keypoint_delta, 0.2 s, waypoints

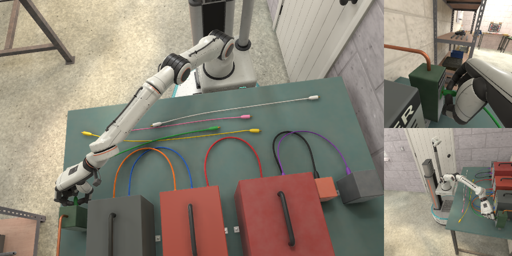R -531 1113 169, -11 83 -54, -98 -17 -7, 1, tips 20 50 153, 26 80 156, 9 64 89, -14 61 79, -31 59 72. Base. Camera 2021, -7 92 40, 100 7 0

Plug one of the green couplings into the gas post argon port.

R509503486497501502506502502t506516493i503483492m500500500r499501500l501500500 B500500500
